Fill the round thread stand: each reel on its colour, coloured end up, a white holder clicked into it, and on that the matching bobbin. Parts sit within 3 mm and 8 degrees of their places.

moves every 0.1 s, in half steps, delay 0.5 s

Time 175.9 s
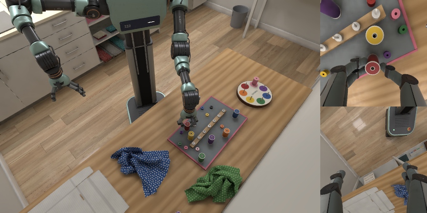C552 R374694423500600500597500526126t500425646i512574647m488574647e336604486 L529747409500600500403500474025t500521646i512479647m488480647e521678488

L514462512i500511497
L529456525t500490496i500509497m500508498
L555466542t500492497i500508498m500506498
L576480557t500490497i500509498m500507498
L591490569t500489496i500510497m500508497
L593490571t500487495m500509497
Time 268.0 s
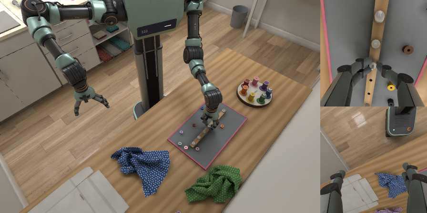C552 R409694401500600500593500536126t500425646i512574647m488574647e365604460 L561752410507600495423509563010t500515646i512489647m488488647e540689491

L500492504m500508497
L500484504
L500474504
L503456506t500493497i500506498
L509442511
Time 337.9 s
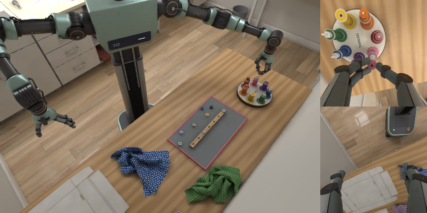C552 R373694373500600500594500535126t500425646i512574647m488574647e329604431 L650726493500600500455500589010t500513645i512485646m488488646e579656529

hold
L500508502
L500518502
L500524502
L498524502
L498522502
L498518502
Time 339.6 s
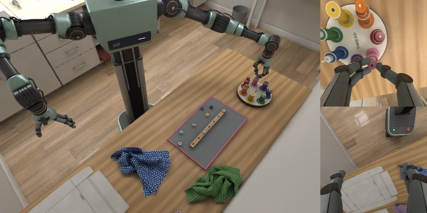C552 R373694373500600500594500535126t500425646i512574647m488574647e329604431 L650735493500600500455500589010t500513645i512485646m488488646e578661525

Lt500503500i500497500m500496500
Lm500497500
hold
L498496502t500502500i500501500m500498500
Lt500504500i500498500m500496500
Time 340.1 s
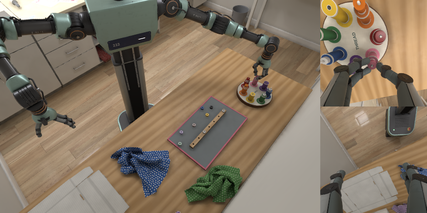C552 R373694373500600500594500535126t500425646i512574647m488574647e329604431 L650736493500600500455500589013t500515646i512483646m488487646e578662524

L498488502t500504500m500496500
L498480500
L498468502
L496464502
L498468502
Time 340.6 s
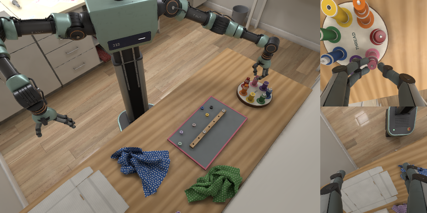C552 R373694373500600500594500535126t500425646i512574647m488574647e329604431 L650736493500600500455500589019t500518646i512482646m488483646e578662524

L498478502
L498488502
hold
hold
hold
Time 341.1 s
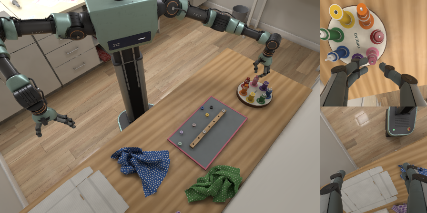C552 R373694373500600500594500535126t500425646i512574647m488574647e329604431 L650729493500600500455500589024t500521646i512479646m488480646e578658527

B498504496
B493515484
B487530468
B482542455
B479548450
B479549450
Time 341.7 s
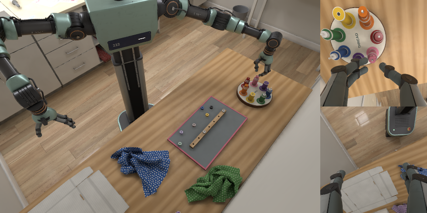C552 R373694373500600500594500535126t500425646i512574647m488574647e329604432 L650728493500600500455500589024t500521646i512479646m488480646e579658528

B482541457
B489527471
B495511487
hold
hold
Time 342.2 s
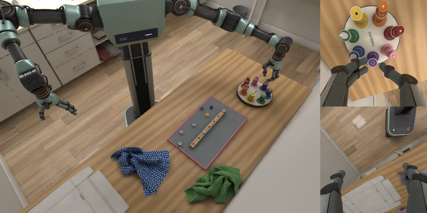C552 R370694401500600500598500521126t500425646i512574647m488574647e335604465 L662728478500600500469500595024t500521646i512479646m488480646e597657522

L494494503500500500500
hold
hold
hold
hold
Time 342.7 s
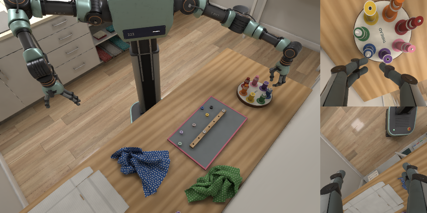C552 R369695409500600500599500515126t500425646i512574647m488574647e339604476 L664728470500600500474500597024t500521646i512479646m488480646e602657520

hold
hold
L496496500
L490498497500496500500
L479500491500494500500
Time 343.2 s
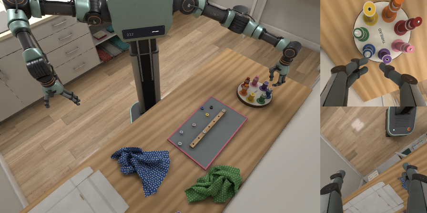C552 R370694410500600500599500516126t500425646i512574647m488574647e339604476 L665728471500600500474500597024t500521646i512479646m488480646e602658519

L457502479500492500500
L435502466500490500500
L416502456500488500500
L405502449498488500500
L401504446498486500500
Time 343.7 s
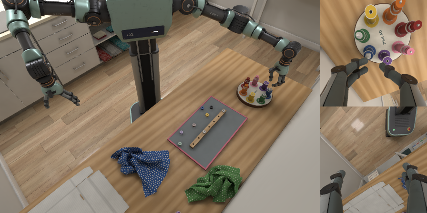C552 R370694410500600500599500516126t500425646i512574647m488574647e339604476 L662728469500600500471500596024t500521646i512479646m488480646e602658520

L401506446500486502500
L403510445500484502500
L400512444498484502500
L398512444498482500500
L398512444500482500500
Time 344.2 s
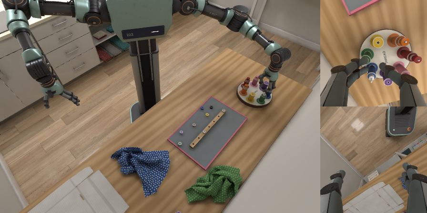C552 R370694410500600500599500516126t500425646i512574647m488574647e339604476 L639730456501600500461500592024t500521646i512479646m488480646e602659526

L403512445500482500500
L401512446500482500500
L401512446500482500500
L403512445500482500500
L401512446500482500500
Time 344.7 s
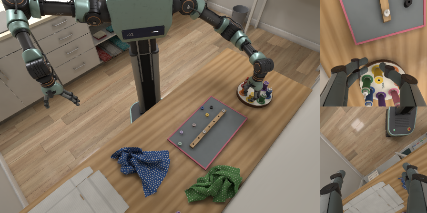C552 R370694410500600500599500516126t500425646i512574647m488574647e339604476 L614733441500600500447500585025t500521646i512479646m488480646e593674519

L403512445500482500500
L401512446500482500500
L403512445500482500500
L401512446500482500500
L401512446500484500500
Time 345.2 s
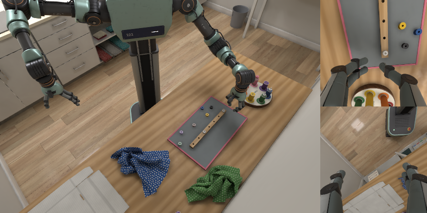C552 R370694410500600500599500516126t500425646i512574647m488574647e339604476 L591736428500600500436500576025t500521646i512479646m488480646e575691505

L401512446498484500500
L403512445498484500500
L403512445500484500500
L405512445500486500500
L402514443498486500500
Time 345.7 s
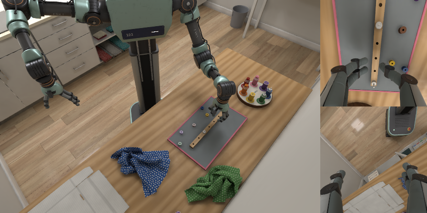C552 R370694410500600500599500516126t500425646i512574647m488574647e338604476 L563740412500600501423500564025t500521646i512479646m488480646e551698489

L405516447498486500500
L409516449498488500500
L414514452498490500500
L426512459498490500500
L442508469500492500500
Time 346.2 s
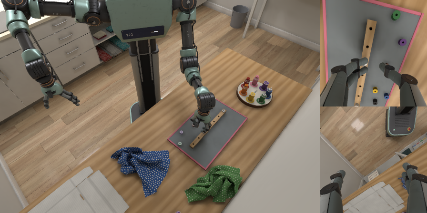C552 R369695410500600500599500516126t500425646i512574647m488574647e338604476 L540744398500600501416500554025t500521646i512479646m488480646e530694476

L461506479
L476502489
L492500497
hold
hold
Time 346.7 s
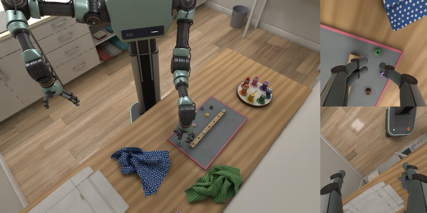C552 R369695410500600500599500516126t500425646i512574647m488574647e338604476 L518748385500600501411500546025t500521646i512479646m488480646e519685466

hold
hold
hold
L504498503
hold
L504498503
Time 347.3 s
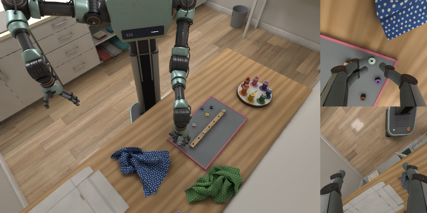C552 R370695410500600500599500516126t500425646i512574647m488574647e338604476 L516748384500600500411500546025t500521646i512479646m488480646e518683464

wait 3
L502510502
L502522502498500500500
L502528502
L500528504t500495500i500504500m500504500
L500520502i500505500m500505500
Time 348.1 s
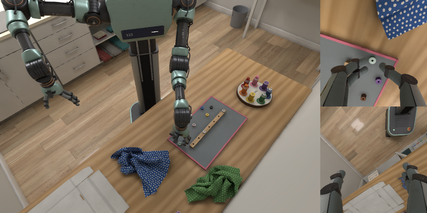C552 R370695410500600500599500516126t500425646i512574647m488574647e338604476 L517748384500600500411500546025t500521646i512479646m488480646e518683464

L502512502t500495500
L502504502t500495500i500505500m500505500
Lt500495500i500505500m500505500
Lt500495500i500505500m500505500
Lt500499500i500501500m500501500
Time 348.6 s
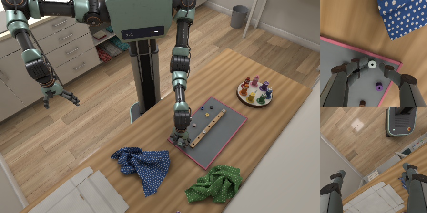C552 R370694410500600500599500516126t500425646i512574647m488574647e338604476 L517755384500600500411500546019t500518646i512482646m488482647e519682463

Lt500496498i500502499m500503499
L502500504t500492497i500504498m500505498
L502490504t500490495i500506497m500507497
L507478507t500491496
L524466515t500491496i500506498m500508497
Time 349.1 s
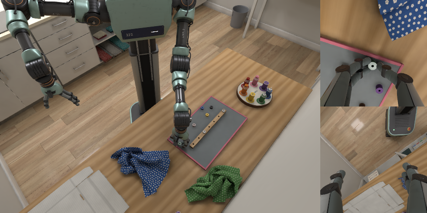C552 R369694410500600500599500516126t500425646i512574647m488574647e338604476 L517755384500600500411500546012t500515646i512486647m488486647e519682463

L546462529t500492497i500506498
L573464539
L588472548
L597476553
L597476555
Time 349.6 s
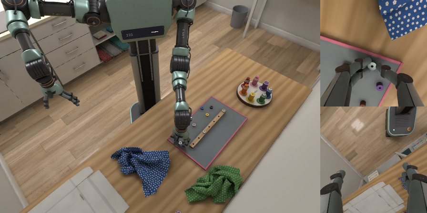C552 R369695409500600500599500516126t500425646i512574647m488574647e338604476 L518752385500600500411500546009t500513645i512487646m488486647e519684465

L597478555
L597480553
L599482554
L599482554
L601484554
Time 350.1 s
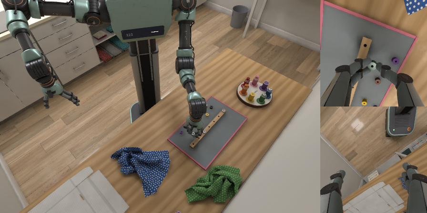C552 R370694410500600500599500516126t500425646i512574647m488574647e338604476 L540744397500600499411500546009t500513645i512487646m488487647e530694476

L599484552
L599484554
L600482556
L597482553
L599482554
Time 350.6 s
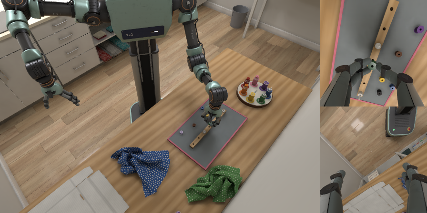C552 R370694410500600500599500516126t500425646i512574647m488574647e338604476 L565740410500600499411500546009t500513645i512487646m488487647e550697488

L597484555
L597484553
L599482554
L599482554
L597484555
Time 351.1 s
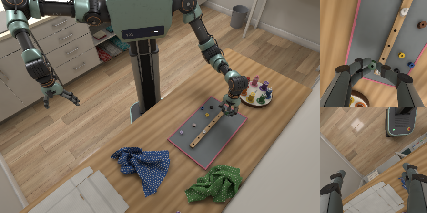C552 R370694410500600500599500516126t500425646i512574647m488574647e338604476 L591736424500600500411500546009t500513645i512487646m488487647e573691501

L597482555
L599482554
L597482555
L593484553
L586484548
